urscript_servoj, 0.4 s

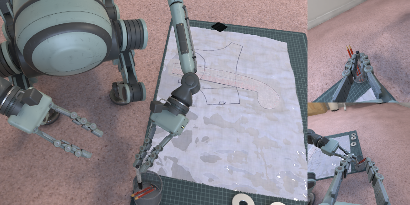R joints 15 38 -53 100 -125 22 -3, 512 -9 297, 47 71 -53, 68 -67 -30, 40. L joints 4 19 -19 65 93 -41 -99, 537 106 162, 49 -71 -50, -85 -53 -6, 10. Torso joints 21. Camera 860 14 850, -58 21 -79, 33 95 2
servoj([0.2654, 0.6641, -0.9297, 1.7368, -2.1803, 0.3906, -0.0483]) # right
rq_move(168) # right
servoj([0.0709, 0.3248, -0.3239, 1.1397, 1.6261, -0.7238, -1.7305]) # left
rq_move(234) # left
set_torso([0.021])

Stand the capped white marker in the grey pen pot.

servoj([0.2657, 0.6643, -0.9304, 1.7364, -2.1788, 0.3892, -0.0496]) # right
servoj([0.1120, 0.2675, -0.2935, 0.9808, 1.6712, -0.7433, -1.8764]) # left
rq_move(254) # left
